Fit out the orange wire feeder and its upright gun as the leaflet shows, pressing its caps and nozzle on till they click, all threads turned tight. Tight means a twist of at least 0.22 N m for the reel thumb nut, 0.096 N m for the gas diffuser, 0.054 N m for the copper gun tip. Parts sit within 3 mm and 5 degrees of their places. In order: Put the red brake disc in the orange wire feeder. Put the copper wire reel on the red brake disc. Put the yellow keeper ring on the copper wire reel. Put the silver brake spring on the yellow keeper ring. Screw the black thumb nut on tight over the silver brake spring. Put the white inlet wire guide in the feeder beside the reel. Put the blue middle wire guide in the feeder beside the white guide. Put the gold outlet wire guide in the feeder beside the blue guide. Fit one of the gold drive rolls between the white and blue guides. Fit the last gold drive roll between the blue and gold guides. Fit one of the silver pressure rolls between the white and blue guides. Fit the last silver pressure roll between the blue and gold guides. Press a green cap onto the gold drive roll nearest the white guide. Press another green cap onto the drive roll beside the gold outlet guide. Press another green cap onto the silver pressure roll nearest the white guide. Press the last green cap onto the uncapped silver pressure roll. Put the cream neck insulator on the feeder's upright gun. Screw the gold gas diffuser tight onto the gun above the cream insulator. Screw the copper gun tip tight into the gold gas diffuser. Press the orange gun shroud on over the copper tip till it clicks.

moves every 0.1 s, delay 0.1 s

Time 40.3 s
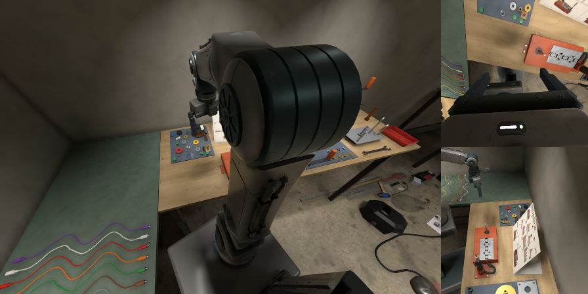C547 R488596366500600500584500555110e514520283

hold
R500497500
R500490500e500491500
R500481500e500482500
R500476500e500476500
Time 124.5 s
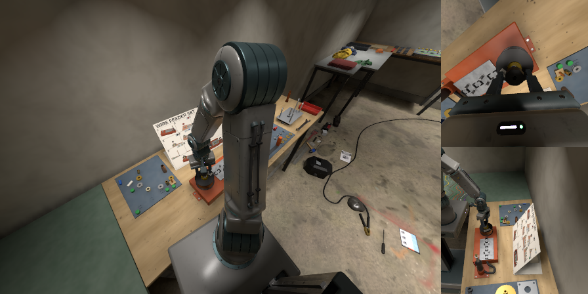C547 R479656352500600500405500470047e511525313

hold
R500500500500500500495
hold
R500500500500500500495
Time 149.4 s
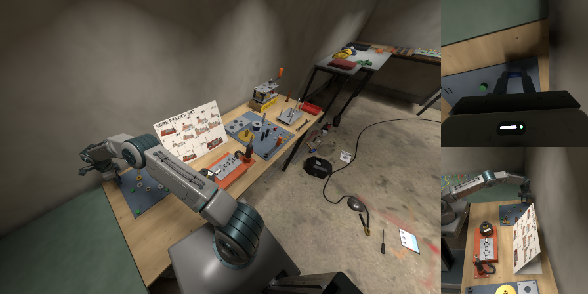C547 R360682355499600500442500581028e437591331

R549481508500511500500
R555485509500513500500e536453510
R557487509500514500500e536458508
R556489508499515499500
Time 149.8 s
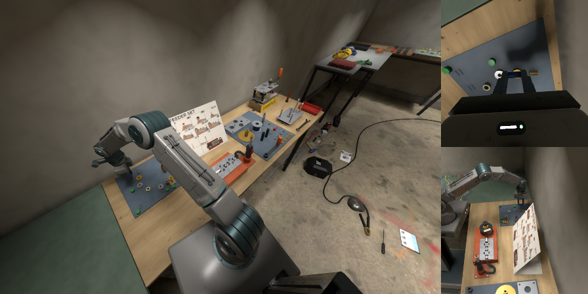C547 R379675359499600500455499589028e449571335

R556490508499516499500
R557491508500516499500
R557492509500517500500
R557492509500517500500
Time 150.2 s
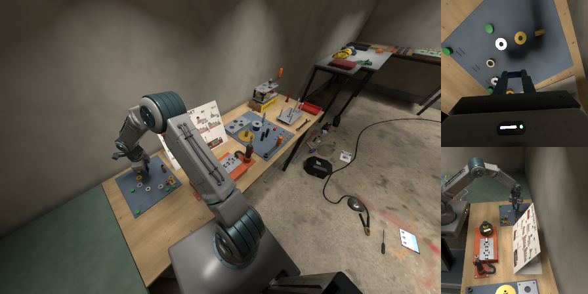C547 R402671362499600500476500597028e463556336

R557493509499517500500
R557493508500518499500
R557494508500518499500
R556494508500518500500
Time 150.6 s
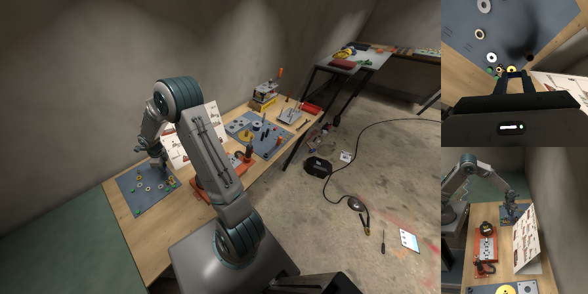C547 R425668366499600500501500600028e475546334

R556495509499518500500
R557495509499518500500
R557495508500517499500
R557495508500517499500
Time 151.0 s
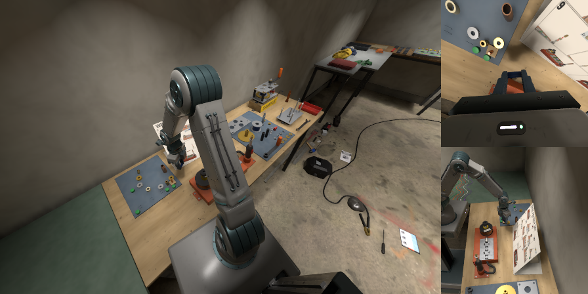C547 R448666370499600500526500597028e487539332

R556496508500517500500
R557497509500517500500
R557497509500516500500
R557498509500515499500
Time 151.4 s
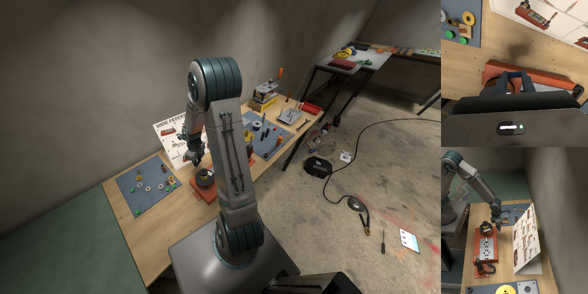C547 R471665373499600500548500588028e497535330

R557500509500515500500
R557502509500514500500
R555503508500513500500
R547505507500511499500
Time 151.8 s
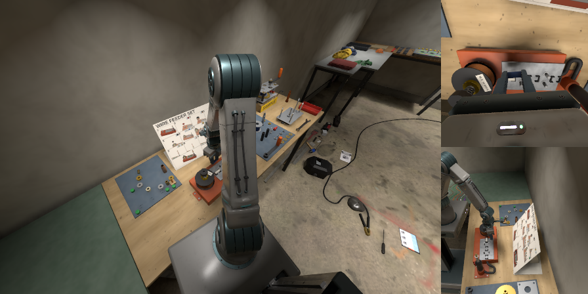C547 R494665377499600500564500577028e507533329

R537508506500508499500
R524510504500504500500
R515510502500502500500
R507507501
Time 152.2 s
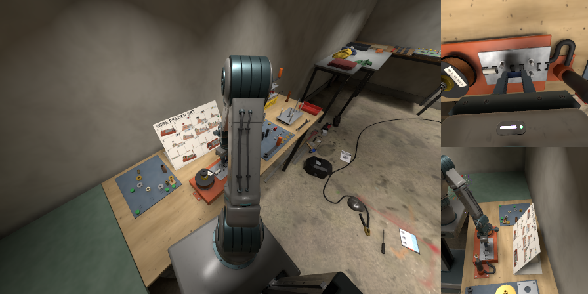C547 R507668380499600500572500570028e514535332

R503505501
hold
hold
hold
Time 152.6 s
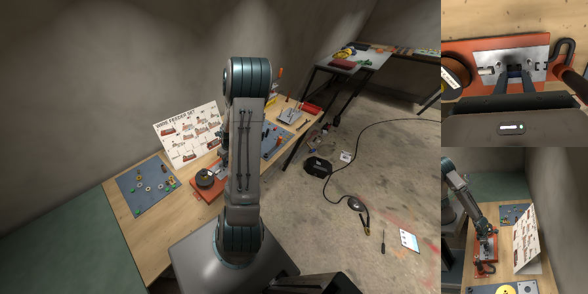C547 R509670380500600500572500570028e515536334

hold
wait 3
R499503500
R499505501
R499507501
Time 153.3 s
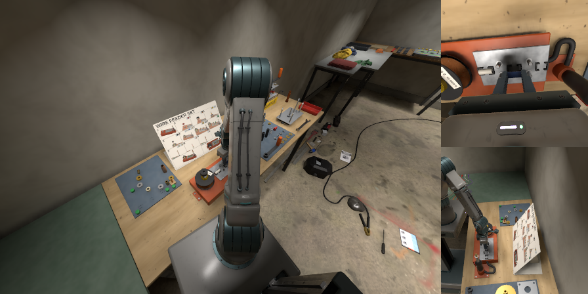C547 R508670380500600500572500570028e514536334

R500507501
R500507500
R500506500
R500505500
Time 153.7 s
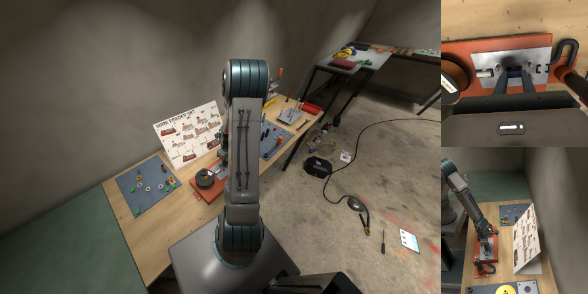C547 R508673380500600500572500570028e514538337

R500504500
R500503500
R500503500
R500504500
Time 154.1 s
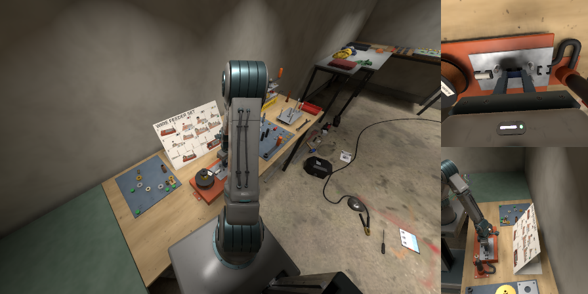C547 R508675380500600500572500570028e514539338

R500504500
hold
hold
R500501500500500500510
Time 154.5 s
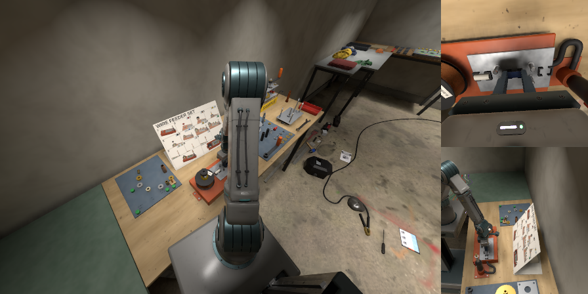C547 R508676380500600500572500570028e514539339

R500500500500500500509
R500494500
R498486499
R488479499500498500500
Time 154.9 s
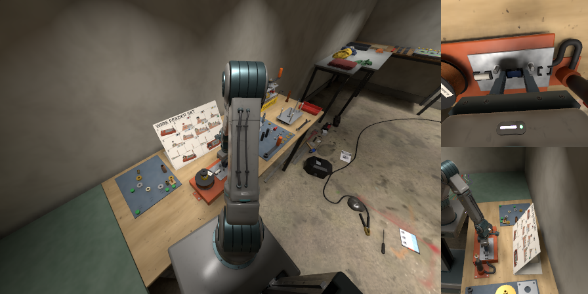C547 R508674380500600500572500570037e514539338

R476477499500496500500
R460481499500492500500
R449487498500489500500
R442492498500486500500
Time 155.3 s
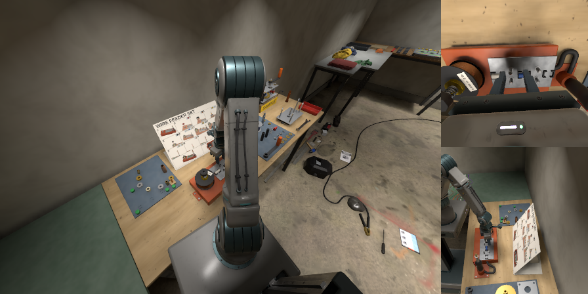C547 R497666380500600500566500575037e510535332

R441495498500485500500
R441497498500485500500
R441499498500484500497
R441500498500483500500
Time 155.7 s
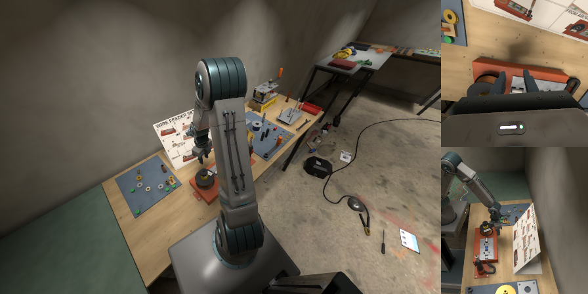C547 R473664378500600500550500587037e500535331

R441501498500482500500
R442501498500482500500
R442502497500482501497
R441502498500482501500
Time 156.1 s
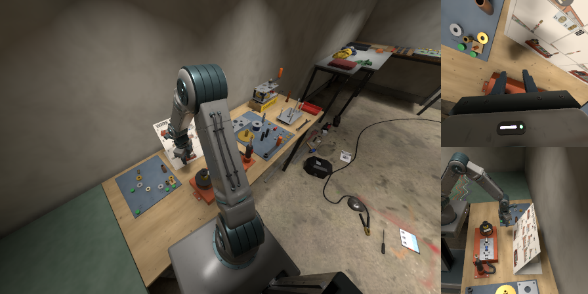C547 R449665377500600500526500596031e490539334

R441502498500482500500
R441503498500482500500
R441504498500482500500
R442505498500483501500
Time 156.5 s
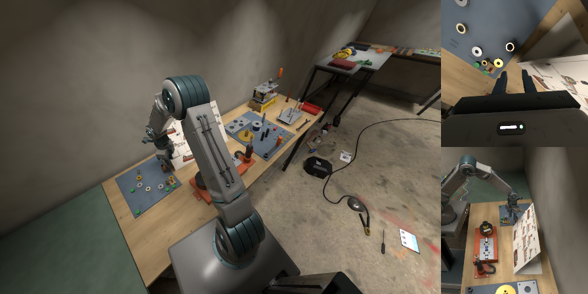C547 R426666376500600500501500600031e479546337

R442505498500483501500
R442506497500484500500
R442507498501484500500
R442510497501485500500
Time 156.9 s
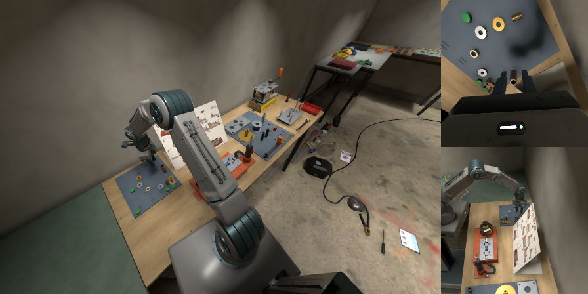C547 R402668375501600499478501598031e467557340

R444512498500486501500
R453514498500489501500
R464514499500492501500
R477513499
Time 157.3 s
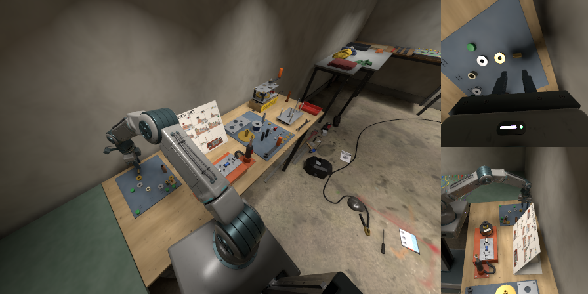C547 R381673374500600500461500592031e454572341

R486511500500498500500
R493509501
R498506500
R500502500
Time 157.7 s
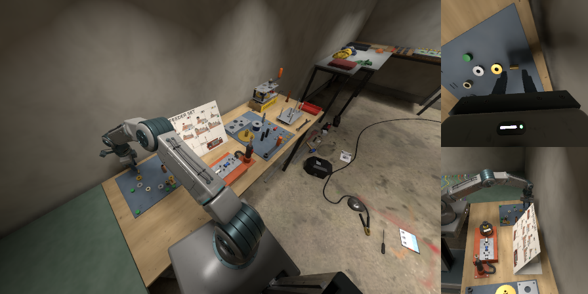C547 R376677374500600499458501591031e448580341

hold
R500500500
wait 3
R501504500
R501510500
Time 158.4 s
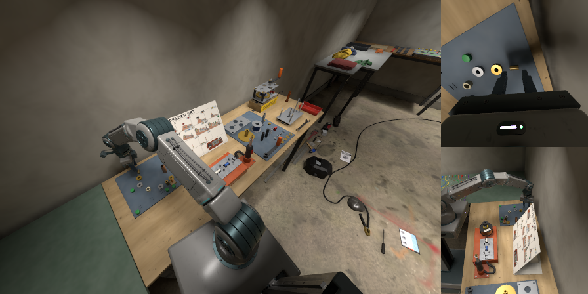C547 R376678373500600500458500591031e448581341

R501517500
R500521500
R500519500
R500513500
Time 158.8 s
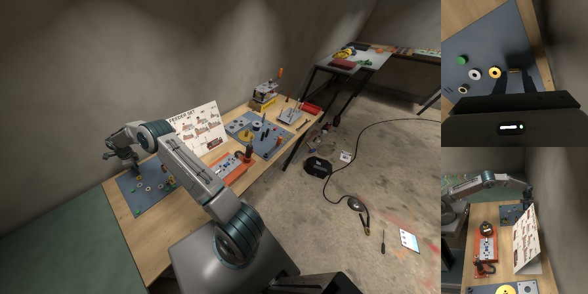C547 R376684373500600500458501591031e447584341

R500507500
R500503500
hold
R501500500501500500478
